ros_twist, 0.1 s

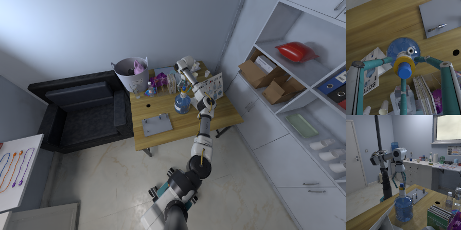R 567 -685 313, 0 1 -100, 97 25 1, 68, tips 0 -41 200, 35 20 200, -35 21 200. Base. Head -43 57. Camera 54 -60 1125, 39 -36 -85, -68 -73 0

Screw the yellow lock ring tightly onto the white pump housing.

twist: {linear: {x: 0.004, y: -0.003, z: 0.008}, angular: {x: 0.00, y: -0.01, z: 1.98}}
gripper: {position: 0.068}
thumb: {thumb_x: 0.000, thumb_y: 0.000, thumb_z: 0.000}
index: {index_x: 0.000, index_y: 0.000, index_z: 0.000}
middle: {middle_x: 0.000, middle_y: 0.000, middle_z: 0.000}
cmd_vel: {linear: {x: 0.000, y: 0.000}, angular: {z: 0.00}}
head: {pan: 0.00, tilt: 0.00}
